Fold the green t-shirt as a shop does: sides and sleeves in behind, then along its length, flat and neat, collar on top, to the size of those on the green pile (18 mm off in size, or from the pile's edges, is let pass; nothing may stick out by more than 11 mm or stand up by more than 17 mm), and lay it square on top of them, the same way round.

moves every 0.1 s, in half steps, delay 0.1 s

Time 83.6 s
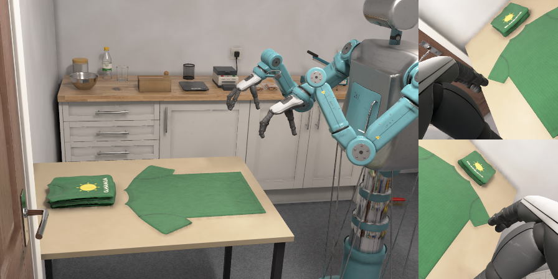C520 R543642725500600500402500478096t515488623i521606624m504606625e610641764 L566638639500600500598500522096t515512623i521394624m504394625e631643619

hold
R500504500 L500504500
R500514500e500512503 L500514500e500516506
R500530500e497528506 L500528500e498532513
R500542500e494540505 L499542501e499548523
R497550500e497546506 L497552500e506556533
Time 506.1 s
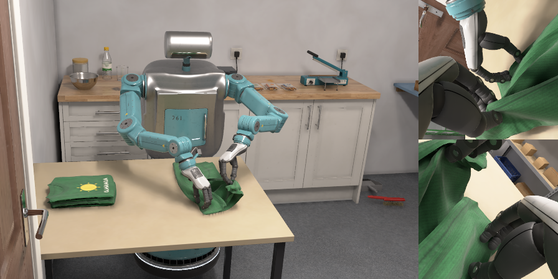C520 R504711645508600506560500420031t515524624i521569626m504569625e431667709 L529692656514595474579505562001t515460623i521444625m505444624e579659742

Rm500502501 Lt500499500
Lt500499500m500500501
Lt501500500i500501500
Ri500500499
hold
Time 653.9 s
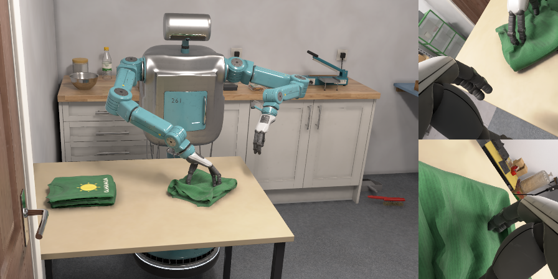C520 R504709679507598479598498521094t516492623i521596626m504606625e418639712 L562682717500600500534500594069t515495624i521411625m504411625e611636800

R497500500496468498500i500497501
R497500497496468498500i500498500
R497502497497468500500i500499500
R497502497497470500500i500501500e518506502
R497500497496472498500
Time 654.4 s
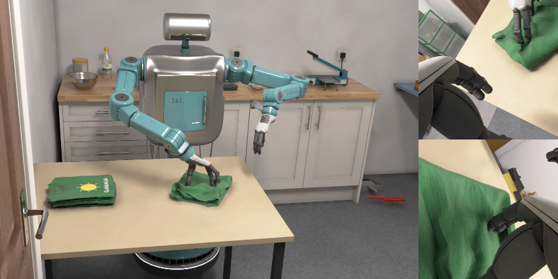C520 R504710679514597479588497547094t516492623i521595627m504607625e421644713 L562682717500600500534500594069t515495624i521411625m504411625e611636800

R497500497496472498500
R496502498499474499500
R497502497499474499500
R497500497499476499500i500501500
hold
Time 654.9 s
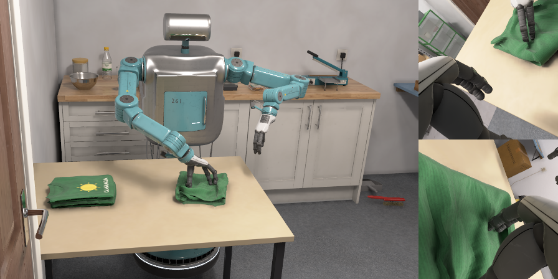C520 R503709678520596481575497566094t516492623i521596627m504607625e427645714 L562682717500600500534500594069t515495624i521411625m504411625e611636800

R500502500499494501500
Ri501501499
R500500500500500500500i501502499
R500500500
hold
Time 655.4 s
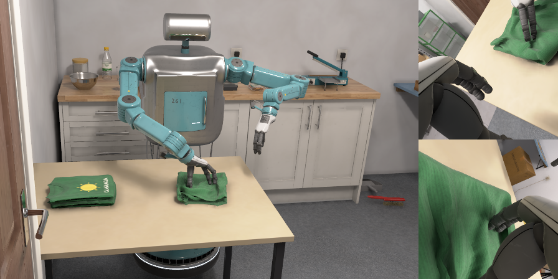C520 R503709678521596482573497568095t516492623i521597626m504607625e428645714 L562682717500600500534500594069t515495624i521411625m504411625e611636800

hold
Ri500499500
hold
Ri500498501
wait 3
Ri499499500
Rt501500500i499500500
hold
Ri500501500
hold
hold
Ri501501499
Ri501502499
hold
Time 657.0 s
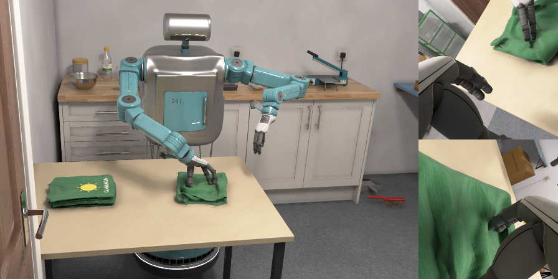C520 R503709678521596482573497568095t516492623i521597626m504607625e428645714 L562682717500600500534500594069t515495624i521411625m504411625e611636800

Rt499500500
hold
Ri500499500
hold
hold
Ri500498501
Ri500497501
hold
Ri500499500
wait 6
Ri499499500
hold
Rt501500500
Ri500498501
hold
Ri501499500
hold
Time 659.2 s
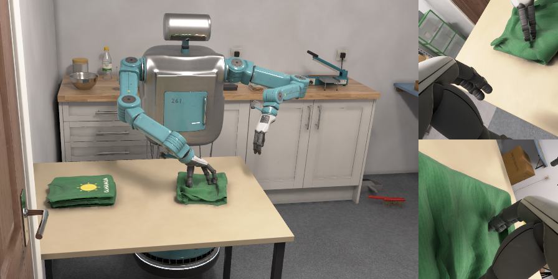C520 R503709678521596482573497568094t516492623i520594627m504607625e428645714 L562682717500600500534500594069t515495624i521411625m504411625e611636800

Ri501501500
hold
Rt499500500
hold
Ri500501500
Ri500502499
Ri500502499
Ri500503499
Rt501500500
hold
hold
Ri500499500
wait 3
R499500499500496500500i500499501
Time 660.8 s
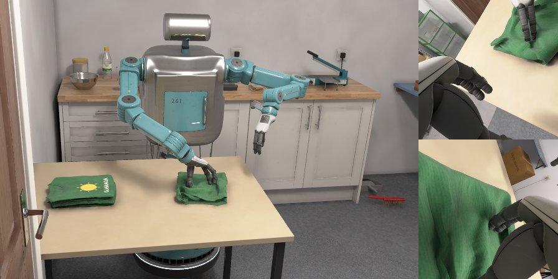C520 R503709678521596482573497568095t516492623i521597626m504607625e428645714 L562682717500600500534500594069t515495624i521411625m504411625e611636800

R497500500499490499500
R497500500499486499500i500498500
R496502498499486499500i500499500
R496500498499486499500
R496500498499486499500i500501500
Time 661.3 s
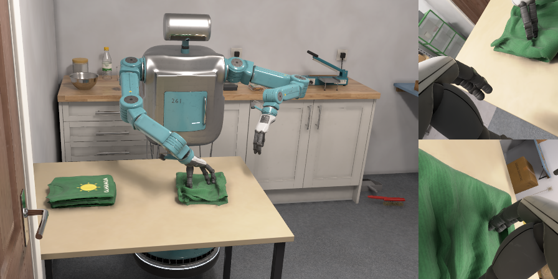C520 R502709678524596483566497575094t517492623i521596626m504607625e431646714 L562682717500600500534500594069t515495624i521411625m504411625e611636800

R497500497500486500500
R499500499500488500500
R500500500
Ri501501500
hold
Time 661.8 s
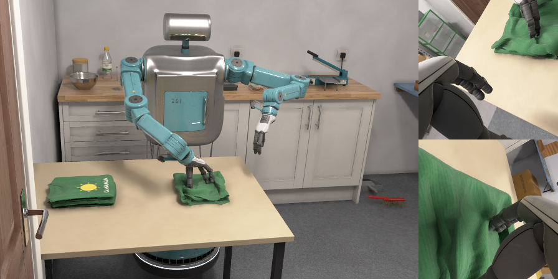C520 R502709678525596485559497580095t517492623i521597626m504607625e435645715 L562682717500600500534500594069t515495624i521411625m504411625e611636800

hold
Ri500501499
hold
Rt501500500i500502499
Ri500501500
Ri500499501
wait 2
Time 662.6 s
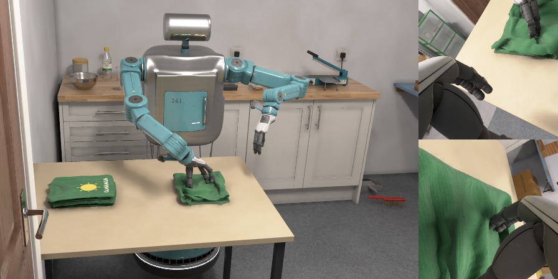C520 R502709678525596485559497580095t517492623i521598626m504607625e435645715 L562682717500600500534500594069t515495624i521411625m504411625e611636800

hold
hold
Ri500501499
Rt499500500
Ri500502499
Ri500501500
Ri500499500
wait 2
Ri500498501
Ri500497502
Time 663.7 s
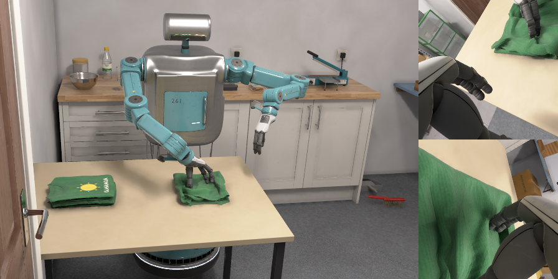C520 R502709678525596485559497580095t517492623i521597626m504607625e435645715 L562682717500600500534500594069t515495624i521411625m504411625e611636800

Ri500497501
hold
Ri500499499
Ri501505498
Ri501509497
Ri501511497
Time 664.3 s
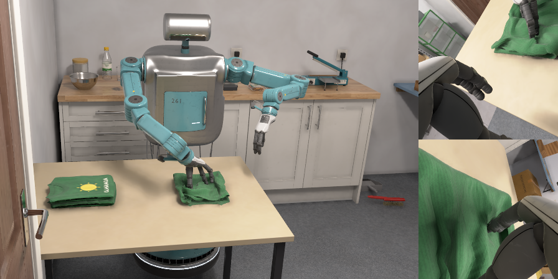C520 R502709678525596485559497580093t517492623i521593628m504607625e435645715 L562682717500600500534500594069t515495624i521411625m504411625e611636800

Ri501513496
Ri501512496
Ri501511496
Ri500510496
Rt501500500i500509496
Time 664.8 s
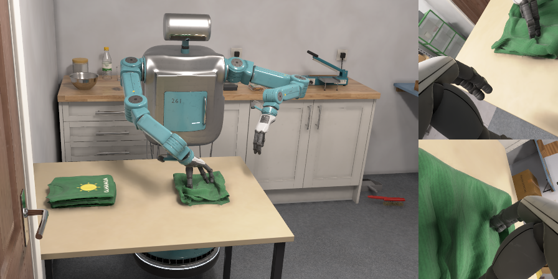C520 R502709678525596485560497580096t517492623i521604625m504607625e435645715 L562682717500600500534500594069t515495624i521411625m504411625e611636800

Lt500497500i500502500m500503500
R500492500 Lt500496500m500501500
R500482500i500501500 Lt501486500i500509500m500505500
R500474500501502499500t499498500i500499500 Lt500498500i500503500m500503500
R500472500t498496501i500498501 Lt500490499i500507499m500505499
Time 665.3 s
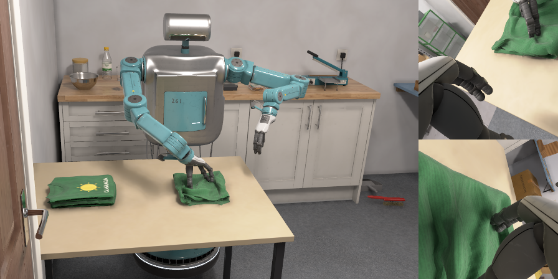C520 R502707678525596485560497580096t517492623i521608623m504607625e433644714 L562682717500600500534500594057t516487625i521417626m504414625e611636800

R500470500501504499500 Lt499504500i500498500m500501500
R500470500t499498500e483480494 Lt500504500i500498500
R499474499500504500500 Lt500506500
R500476500500506500500
R500482500503512500500 L495502494
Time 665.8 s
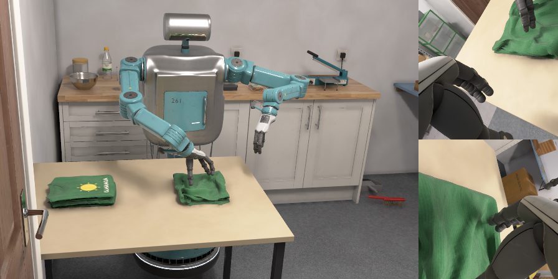C520 R502700678525596485562496578096t516488623i521606624m504607625e429640713 L562682717500600500534500594059t515490624i521416625m504416625e611636800

R497484500504520502500 L488504487
R494488500506528503500 L484504480500498500500
R492488497507532505500 L482504478
R487488495507534505500 L483506475500496500500
R483486494507536505500e456480497 L481506474
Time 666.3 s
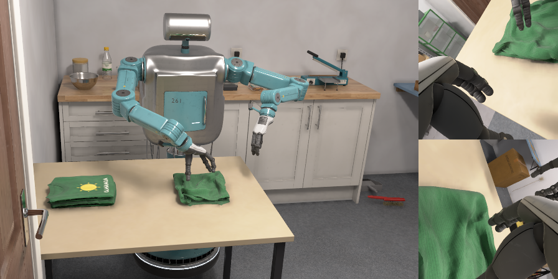C520 R501696678519597484578495563096t516488623i521606624m504607625e420638712 L558683713500600500533500594060t515491624i521416625m504416625e609639794

R481488491507538505500 L478506474499496501500
R478490491507538505500 L476506471e487510466
R476492489507538505500 L476508468499496499500
R475492488507540505500 L474508466499496499500
R478492488507540505500 L472508466
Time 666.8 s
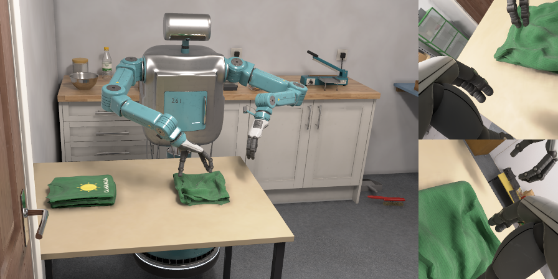C520 R495693675510598485595496532096t516488623i521606624m504607625e410633711 L552685706500600499530501595060t515491624i521416625m504416625e605643784

R479494489508540506500 L473508465499496501500
R482496489508540506500e483468499 L472508464
R485498490507540505500e490466498 L470508462497496500500
R490498490507540502500 L468508462497496500500
R493498490506540500500 L470508462497496500500
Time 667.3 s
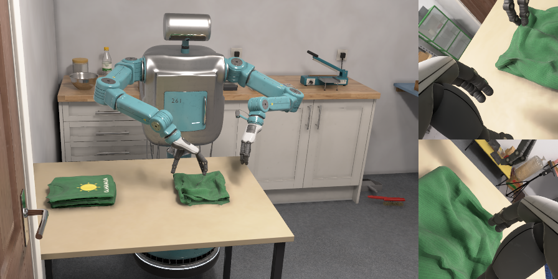C520 R490692673500599489600499497096t516488623i521606624m504607625e406626711 L545687696499600498527502596060t515491624i521416625m504416625e599647774

R493500490503540497500 L470508462500496500500
R495500488502538496500 L470508462500496500500
R496500487503536494500 L468508462497496500500
R498500486504536496500e507474499 L469508463497496500500
R498500486503536497500 L470508462497496500500
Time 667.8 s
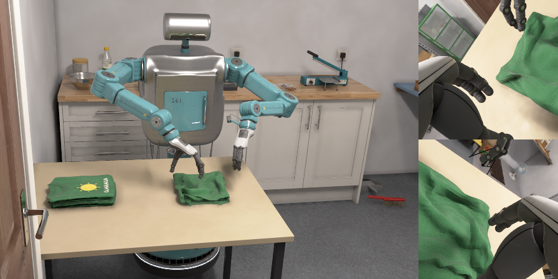C520 R488692669500600492593497463096t516488623i521606624m504607625e405620711 L537689686499600497524503597060t515491624i521416625m504416625e590650765

R499500484503536497500 L472508464499496501500
R499500484502534496500 L473508465499496501500
R501502486502532496500 L473508468499496499500
R501502486503530497500 L473506468499496499500
R501502486503528497500 L474506469499496501500
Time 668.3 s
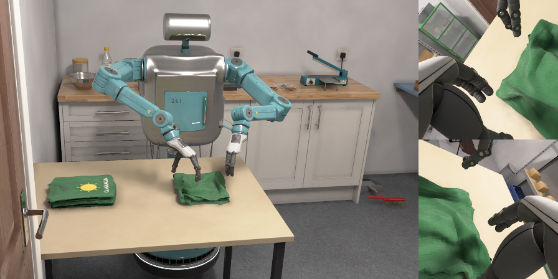C520 R488692666501600494578496437096t516488623i521606624m504607625e407618711 L529691677500600497520503598060t515491624i521416625m504416625e582652757

R501502486501528499500 L478506471
R502502487500526497500 L478506474497498500500
R502502487500524497500 L481506477499498499500
R502502487501522499500 L482506478500496500500e478494482
R503502489501520499500 L484504480
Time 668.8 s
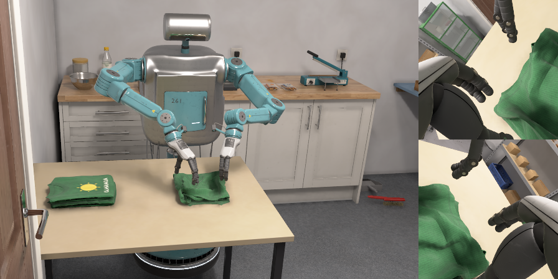C520 R488693662502600495561495421096t516488623i521606624m504607625e410620711 L524693670499600496518504598060t515491624i521416625m504416625e575652752

R502502490500516497500 L487504482
R500502494500510497500 L490502490
hold
hold
hold
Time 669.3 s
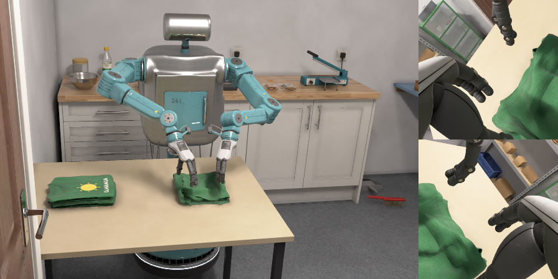C520 R488693661503600496553495415096t516488623i521606624m504607625e411621710 L521693667499600496516504599060t515491624i521416625m504416625e572651750

hold
R500500497501500501500t499508502i500498501m500497500 L502500496500498500500t500496500i500503500m500503500
Rt499514501i500492501m500491500 L503502492t500491500i500509500m500509500
R500500494501502501500t500516501i500488501m500488500 L502502487503496500500t500498500i500501500m500501500
R499502493503502503500t500512500i500491500m500488500 L503502486503496500500t500490499i500505499m500503499
R500502492504502502500t500511500i500494499m500488500 L502502485504496499500t500499500i500502500m500503500
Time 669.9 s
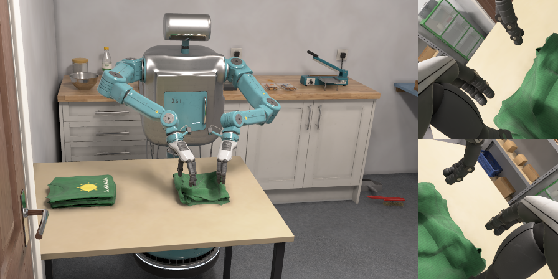C520 R488693660502600497552497415074t515505624i521593626m504595625e412621710 L522694665499600497514503599049t515485624i521421625m504420625e570651749

R500500492t500513500i500493499m500488500e510494499 L502504485504496499500t500496500i500505500m500505500
R500500492503502500500t500513500i500491500m500488500 L502504485504494499500t500497500i500504500m500505500
R499500493503502503500t500510500i500490500m500488500 L505506485503494500500t500497500i500502500m500501500
R499502493504502504500t500502500i500489500m500489500 L505508485503494500500t501485498i500509499m500505499
R500502494504502502500t500502500i500489500m500495500 L503510486506494500500t500500501i500501500m500502500
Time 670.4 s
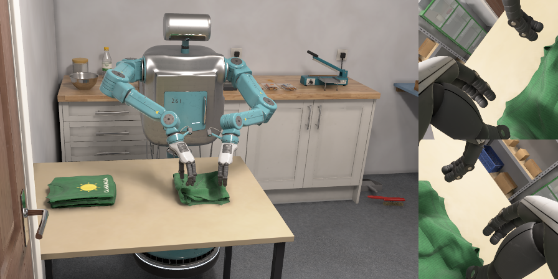C520 R488694658500600500551500414043t515520625i521580626m504576625e415620710 L523695661500600501509499600035t515477624i521428625m504426625e566650746

R500502494504502502500t500502500i500495500m500497500 L501510486506494500500t500496500i500503500m500503500
R500504494504502502500t500501500 L500510489504494499500t499506501i500497501m500499501
R500504494503502503500t501509498i500494498m500495499 L500512492504494499500
R502504496503504503500t500502500i500497500m500499500 L503514494504494499500
R500504497504504502500t500499500i500499500 L502514496504496499500
